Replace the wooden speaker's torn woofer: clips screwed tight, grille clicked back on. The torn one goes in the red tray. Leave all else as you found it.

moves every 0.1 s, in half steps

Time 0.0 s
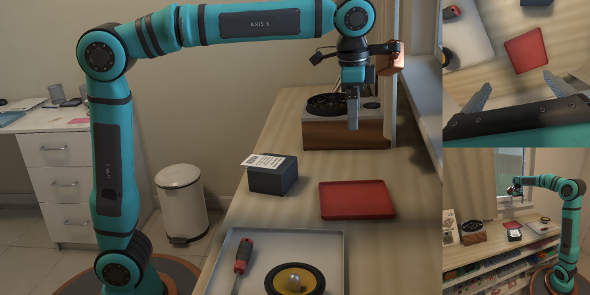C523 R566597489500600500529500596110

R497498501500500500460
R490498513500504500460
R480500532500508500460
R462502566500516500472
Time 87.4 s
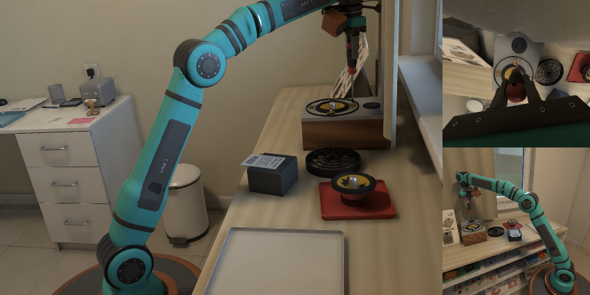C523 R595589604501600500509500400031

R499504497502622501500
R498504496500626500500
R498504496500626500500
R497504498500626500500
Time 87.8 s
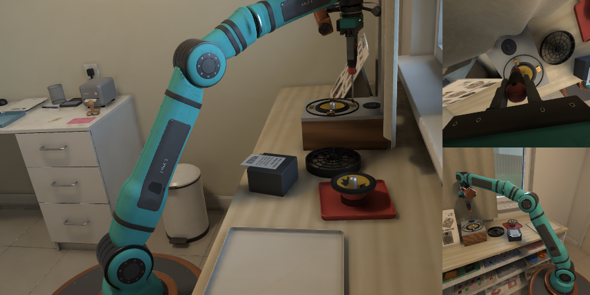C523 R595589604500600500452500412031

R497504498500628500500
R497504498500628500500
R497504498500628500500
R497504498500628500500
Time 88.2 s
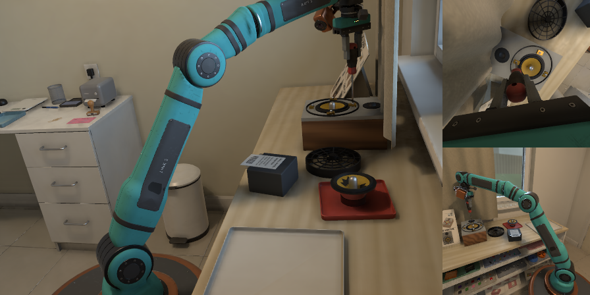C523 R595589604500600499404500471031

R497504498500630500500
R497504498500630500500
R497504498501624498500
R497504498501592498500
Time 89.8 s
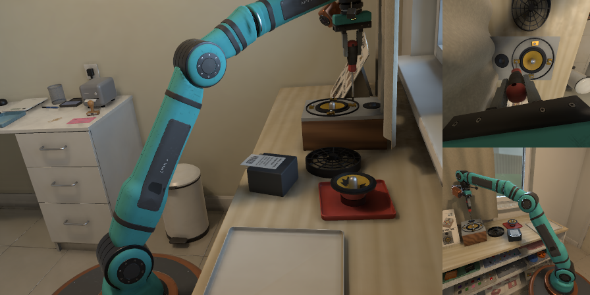C523 R595587604500600500400500492031

R500496500500362500500
R500496500500362500500
R500496500500360500500
R497496501500360500500
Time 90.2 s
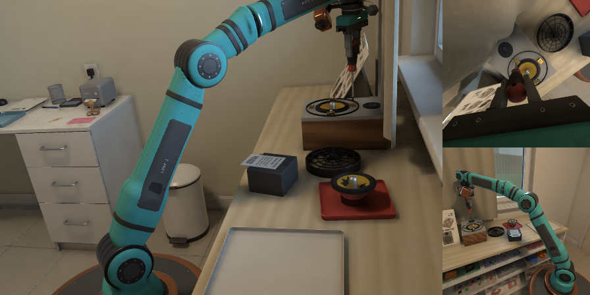C523 R595587604500600501427500432031

R497498501498368499500
R497500501498404499500
R498504499
R498506499
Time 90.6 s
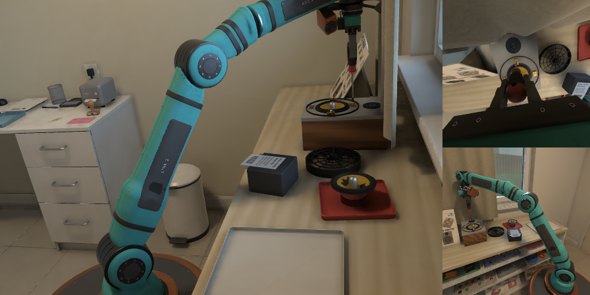C523 R596588604500600500479500402031

R497506498
R497506498500498500500
R497508498500504500500
R497506498500530500500
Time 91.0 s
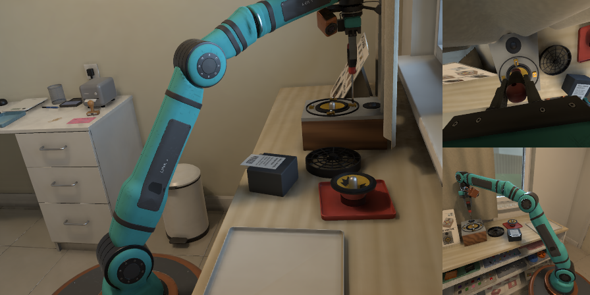C523 R595589604500600500480500402031

R498506499500562500500
R498506499500586500500
R498504499500596500500
R497502498500600500500
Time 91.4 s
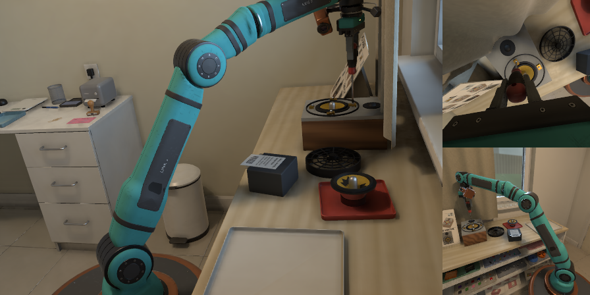C523 R595589604500600499440500420031

R497502498500596500500
R497502498502574501500
hold
hold
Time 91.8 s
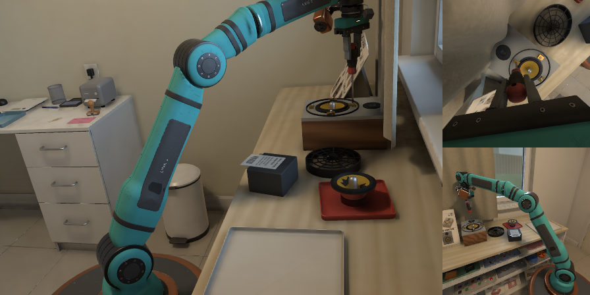C523 R595589604500600500416500446031

hold
hold
R498502499500506500500
R498496499500502500500
R498484499500496500500
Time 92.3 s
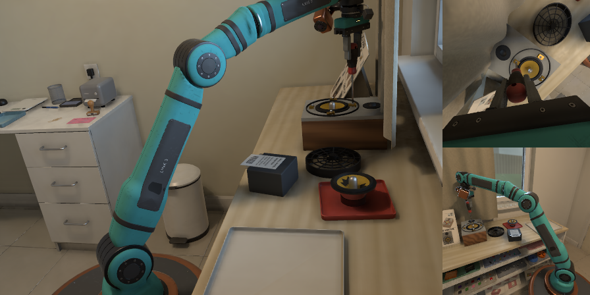C523 R595589604500600500415500447031

R496476507500474500500
R489472521501442498500
R480474544501412498500
R474488564500398500500
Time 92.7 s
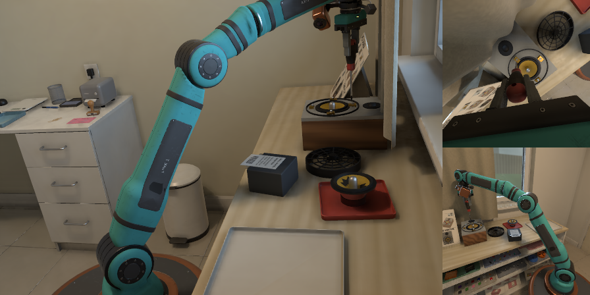C523 R594586607500600500431500428031

R472494575500392500500
R471496576500392500500
R472500567500390500500
R479508553500392500500
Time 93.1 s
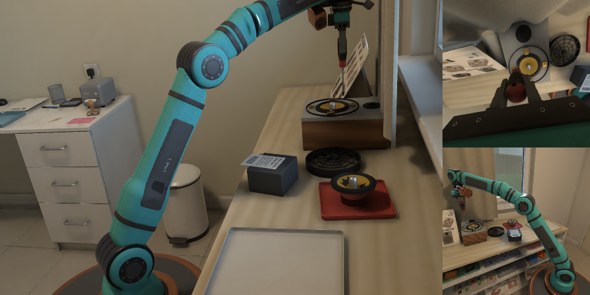C523 R590586619500600500484500401031

R485518535500410500500
R489526517500442500500
R492526505
R493518500
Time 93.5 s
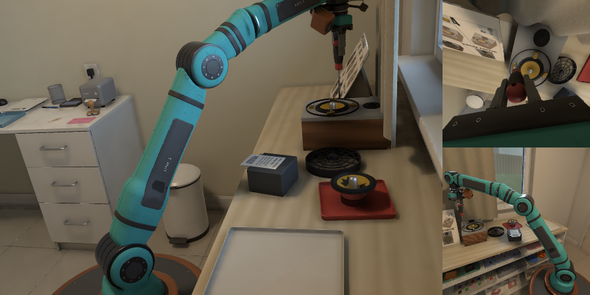C523 R589589623500600500523500403031

R490510501
R485502502
R483498504
R486494500
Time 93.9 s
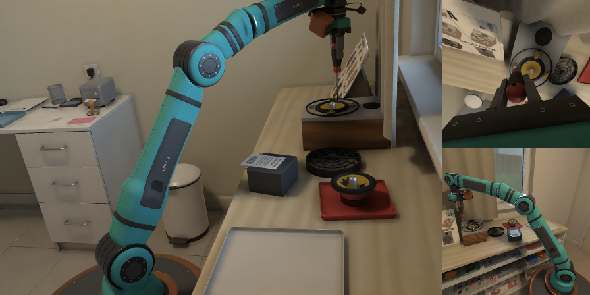C523 R587591624500600500525500403031

R491490499
R494488499
R495486497
R493490493
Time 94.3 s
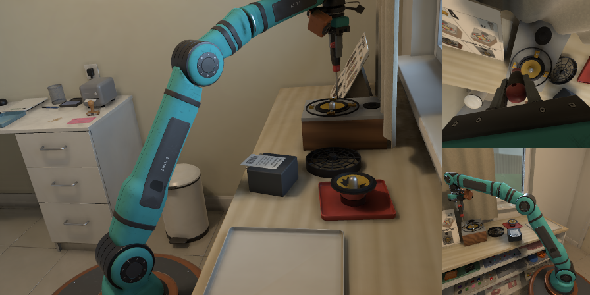C523 R587590624501600500525500403031

R490492489
R485494486
R489494484
R497494479
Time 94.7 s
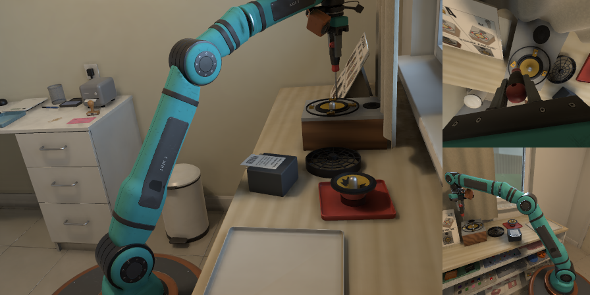C523 R586590622501600500525499403031

R509496482
R522496488
R524496503
R522498518
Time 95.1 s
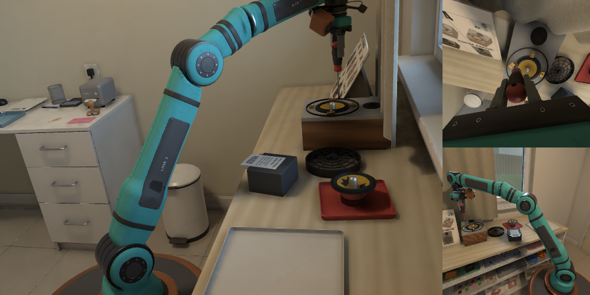C523 R587590620500600500525500403031

R511498528
R494500532
R483498520
R476496501
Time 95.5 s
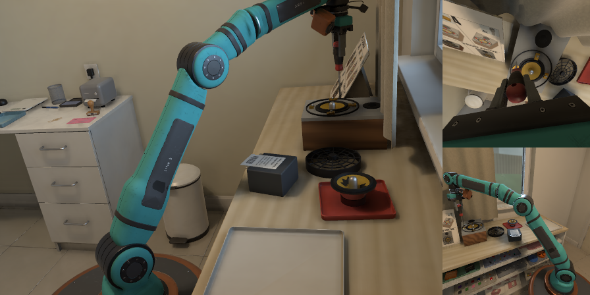C523 R589590625500600500525500403031

R475496487
R478496479
R483496482
R489496488
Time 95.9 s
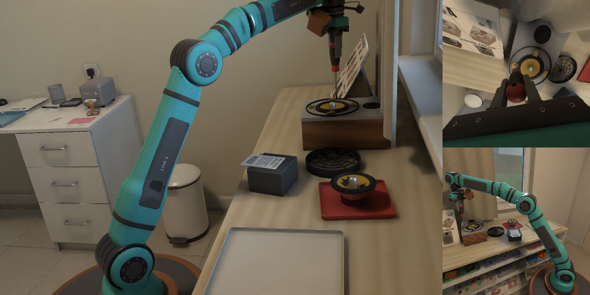C523 R586590623500600500525500403031

hold
hold
hold
R493498500
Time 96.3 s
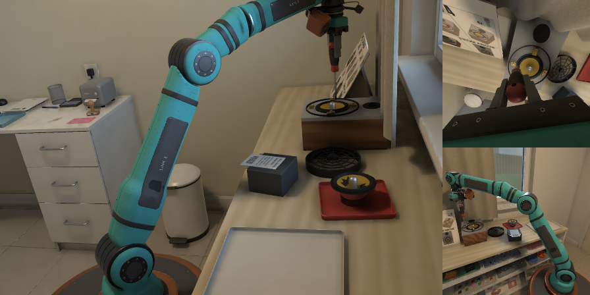C523 R585590622500600500525500403031

R492496502
R492496502
hold
hold
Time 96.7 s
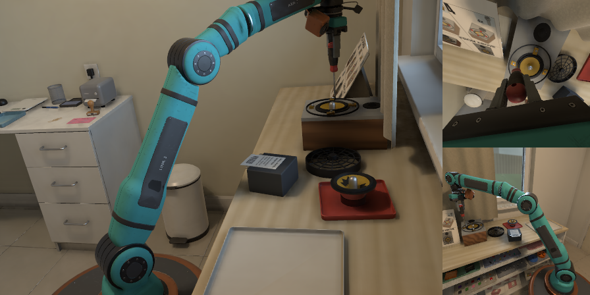C523 R584590622500600500525500403031

hold
R498484499
R498472499
R493472507
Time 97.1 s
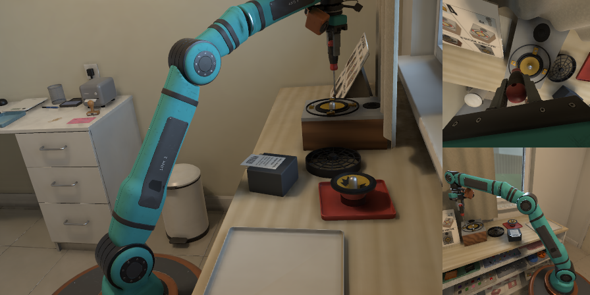C523 R584588623500600500525500403031

R487480513
R485492517
R489498510
R493502503
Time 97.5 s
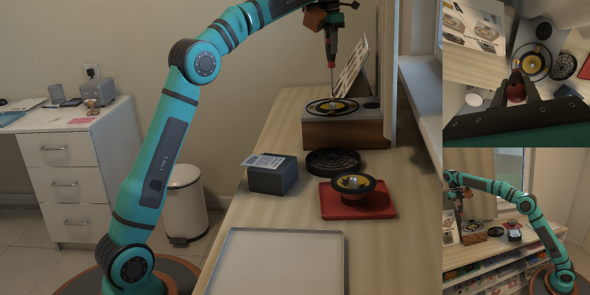C523 R583587625500600500525500403031

R496504500
R497504498
R498506499
R498506499
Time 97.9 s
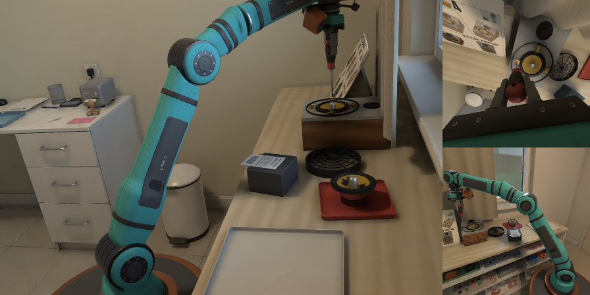C523 R583588625500600500525500403031

R498508499500506500500
R497506498500542500500
R498506499500586500500
R498506499500622500500
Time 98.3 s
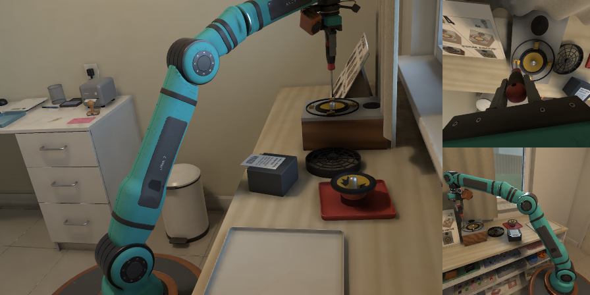C523 R583589625500600500499500400031

R498504499500636500500
R499504497500642500500
R499504497500642500500
R499504497502642501500
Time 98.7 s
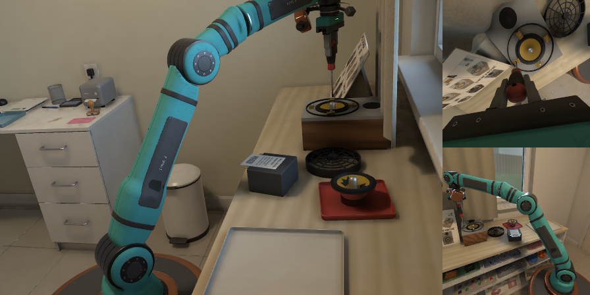C523 R583589625500600500429500430031

R498504496500642500500
R497504498500642500500
R497504498500644500500
R497504498500644500500
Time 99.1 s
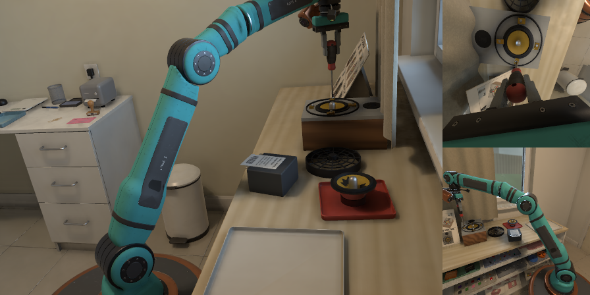C523 R583589625500600500400500502031

R497504498500644500500
R497504498500642500500
R497504498500642500500
R497504498500644500500
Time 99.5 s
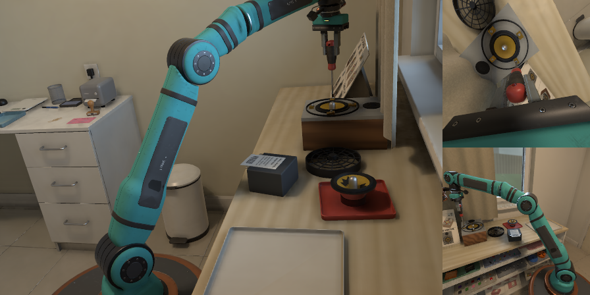C523 R583589625500600500424500565031

R497504498500644500500
R497502501500644500500
R497502501500644500500
R497502501500646500500
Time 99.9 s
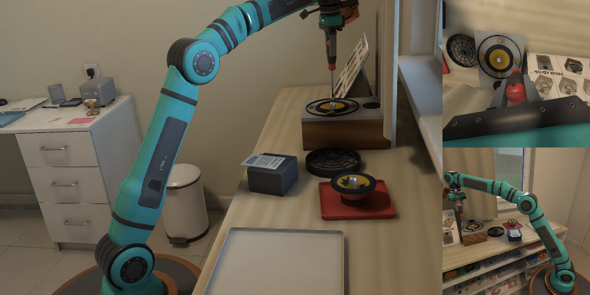C523 R583589625500600500501500600031

R497502501500646500500
R497502501500648500500
R497502501500640500500
R498502499500604500500
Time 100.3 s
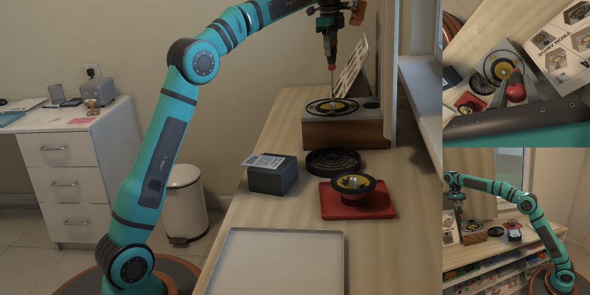C523 R582589625500600500564500577031

R498502499500562500500
hold
hold
hold
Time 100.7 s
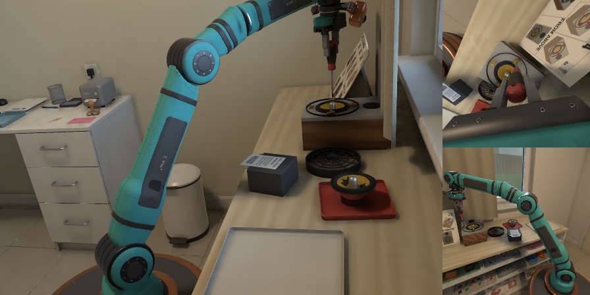C523 R583589625500600500581500559031

hold
R497490498500500500500
R497480498500486500500
R493474496500450500500
R490470494500408500500
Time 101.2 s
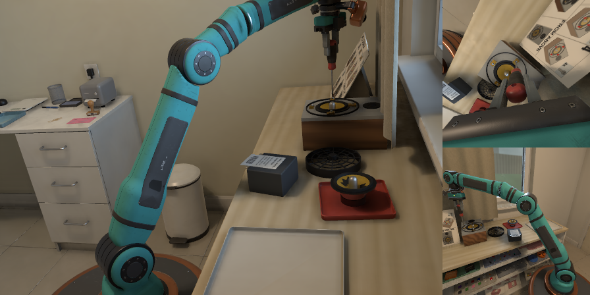C523 R583588625500600500576500565031

R484480492500378500500
R481492493500366500500
R478496491500362500500
R474496489501362498500
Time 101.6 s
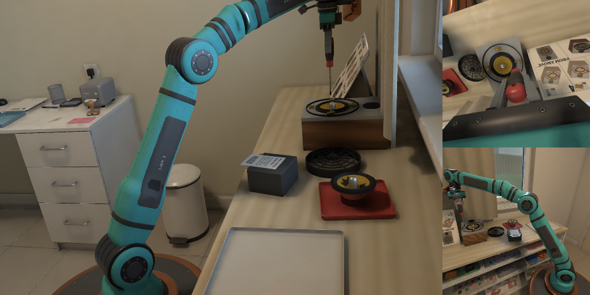C523 R580586624500600500516501599031

R471496489501360498500
R470496488502360501500
R468496487502360501500
R468496487500360500500
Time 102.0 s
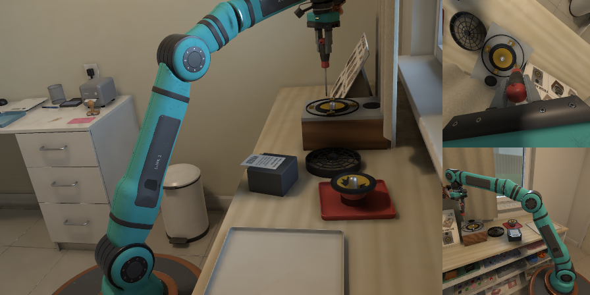C523 R576586622500600500442500581031

R466494486500360500500
R467494489500360500500
R469496490500360500500
R469496490500362500500
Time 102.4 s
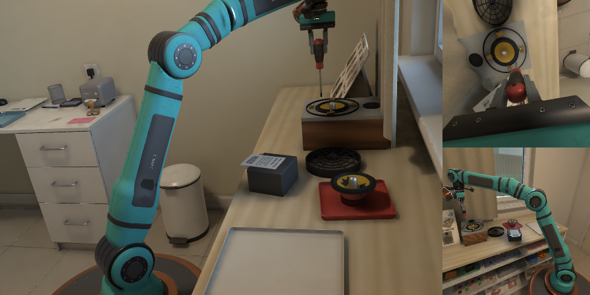C523 R572585621501600500403501526031

R471496489500362500500
R471496489499360502500
R476496490499360502500
R478498493500360500500
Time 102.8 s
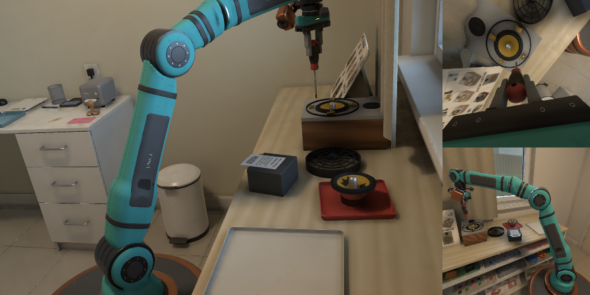C523 R567586619500600500418500442031

R481496493500360500500
R483496494500360500500
R487502494498360499500
R490512496498368499500
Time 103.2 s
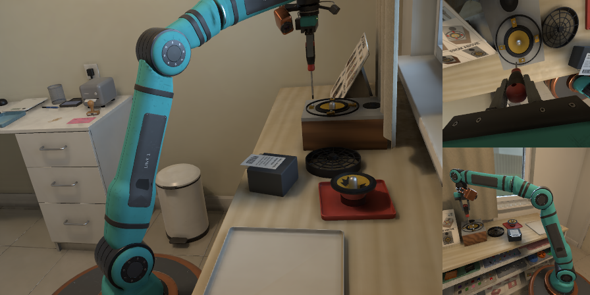C523 R564586618500600501483501401031

R494522499498404499500
R495528497500446500500
R497524498
R497516493
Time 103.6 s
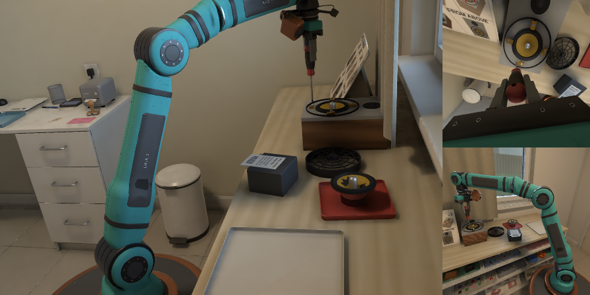C523 R564590618500600500525500403031

R495506490
R493498484
R492494486
R495492490
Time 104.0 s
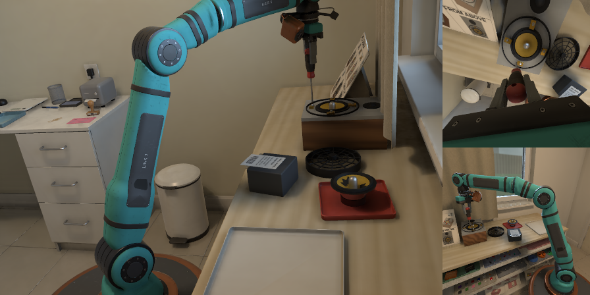C523 R564591617500600501525501403031

R496490495
R498488496
R500488496
R504490493
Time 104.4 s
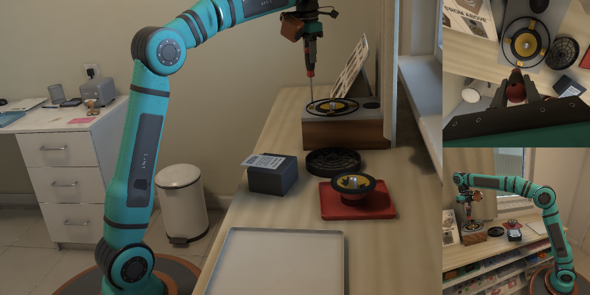C523 R564590616500600501525501403031

R507492488
R510494487
R514496492
R515496502
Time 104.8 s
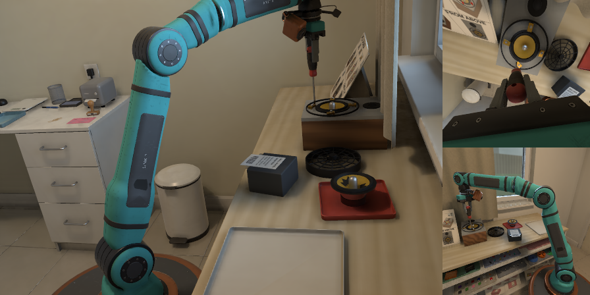C523 R565590615500600501525501403031

R511496516
R501496524
R484498525
R470496519
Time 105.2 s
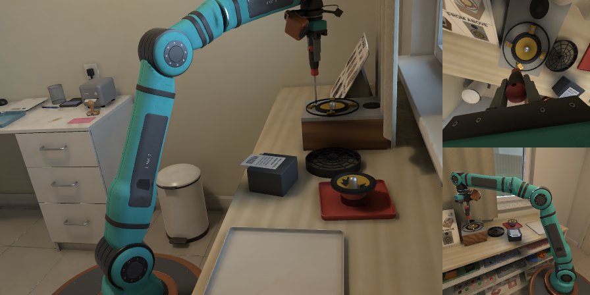C523 R567590618500600500525500403031

R465498504
R469498490
R487500480
R502498478
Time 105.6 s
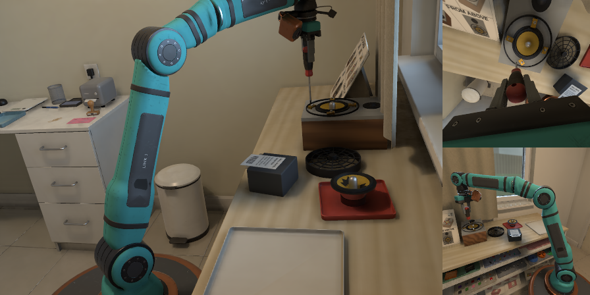C523 R562590618500600500525500403031

R514496478
R517496480
R511496486
hold
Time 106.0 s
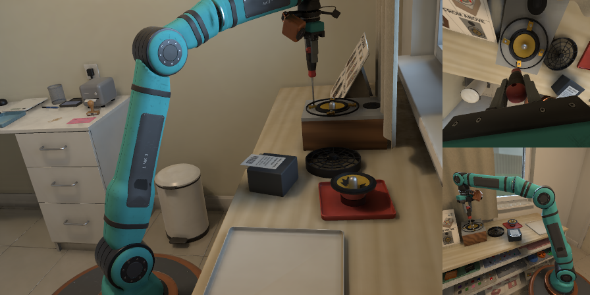C523 R565590615500600501525501403031

hold
hold
hold
hold
R498484499
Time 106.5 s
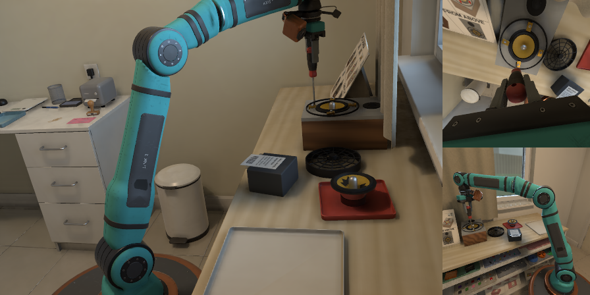C523 R565590615500600500525500403031

R496474500
R488472493
R480480487
R479490485
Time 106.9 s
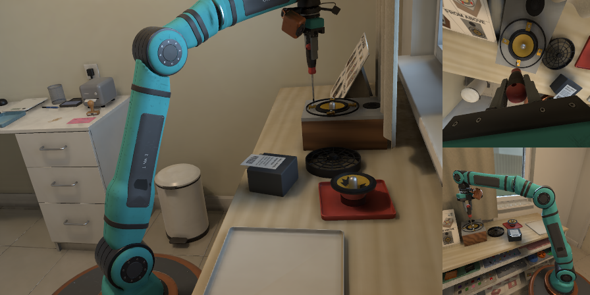C523 R564587614500600500525500403031

R484496488
R492502495
R497506498
R498508499
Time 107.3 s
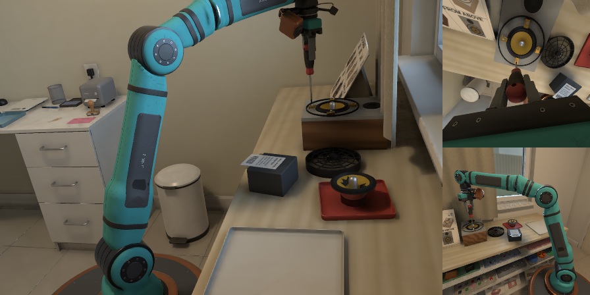C523 R562587613500600500525500403031

R497506498
R497508498
R497508498500506500500
R497506498500544500500
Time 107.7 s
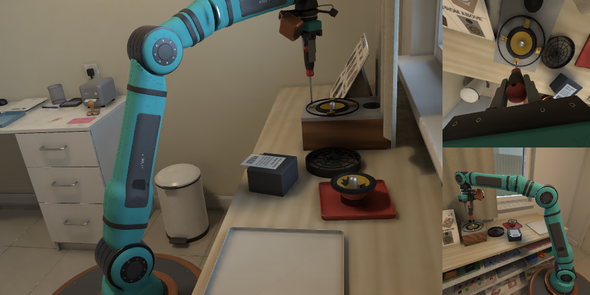C523 R562589612500600500524500403031

R498506499500586500500
R498506499499622502500
R498504499499636502500
R497504498500640500500
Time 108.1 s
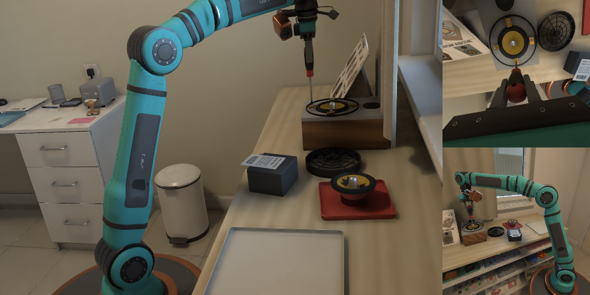C523 R562589613500600500470500405031

R497504498500642500500
R495504497500642500500
R497504498500644500500
R497504498500644500500
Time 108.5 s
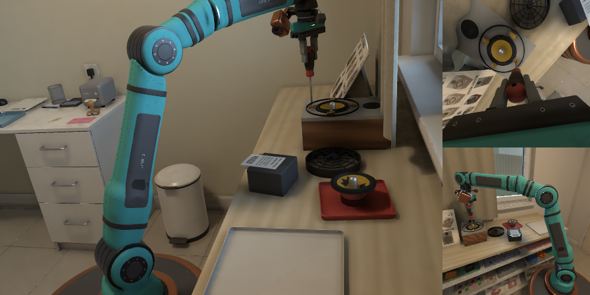C523 R562589612500600500411500454031

R497504498500644500500
R497504498500642500500
R497504498500642500500
R496504500500642500500
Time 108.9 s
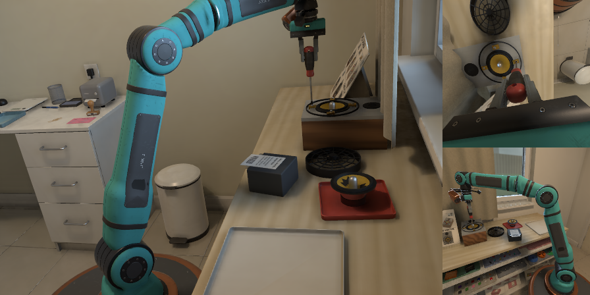C523 R562589612500600500405500531031

R496504500500644500500
R496502500500644500500
R496502500500644500500
R497502501500644500500
